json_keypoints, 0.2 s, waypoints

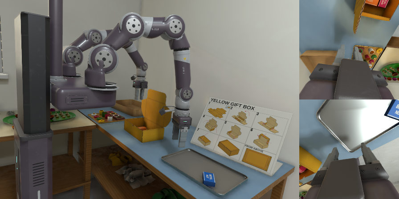R 380 -331 98, 1 1 -100, -46 -89 -1, 74. L 547 212 185, -2 0 -100, -99 12 2, 29. Base. Camera -280 -881 435, 64 75 -18, 77 -63 9
{"right": {"points": [379.3, -331.8, 218.1, 401.6, -289.5, 98.5, 358.9, -372.7, 97.7]}, "left": {"points": [549.0, 211.4, 304.7, 522.6, 214.8, 185.2, 571.1, 209.1, 184.2]}, "base": [0.0, 0.0, 0.000]}

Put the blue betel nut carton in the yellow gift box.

{"right": {"points": [374.2, -387.5, 216.1, 402.3, -348.7, 96.0, 347.4, -428.0, 96.3]}, "left": {"points": [549.0, 211.1, 304.7, 522.5, 214.6, 185.2, 571.0, 208.9, 184.3]}}
